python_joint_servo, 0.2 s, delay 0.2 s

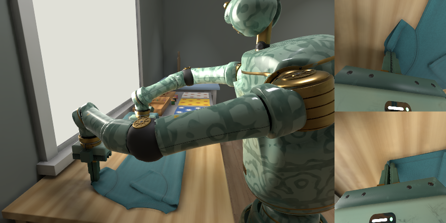R joints 101 40 -99 92 111 -91 -10, 574 -217 15, 1 0 -100, -100 1 -1, 4. L joints 90 11 -76 55 105 -108 -13, 657 98 19, 1 -1 -100, -100 0 -1, 2. Torso joints 176. Base. Camera 320 683 419, 15 -95 -27, -99 -15 -1
right.servo_j([1.755, 0.703, -1.732, 1.603, 1.941, -1.597, -0.167])
right.gripper.move(0.004)
left.servo_j([1.569, 0.192, -1.319, 0.966, 1.825, -1.880, -0.234])
left.gripper.move(0.002)
torso.move(0.176)
base.move(0.000, 0.000, 0.000)

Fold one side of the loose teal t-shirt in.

right.servo_j([1.772, 0.733, -1.731, 1.670, 1.906, -1.589, -0.124])
right.gripper.move(0.006)
left.servo_j([1.594, 0.257, -1.324, 1.127, 1.859, -1.923, -0.122])
left.gripper.move(0.000)
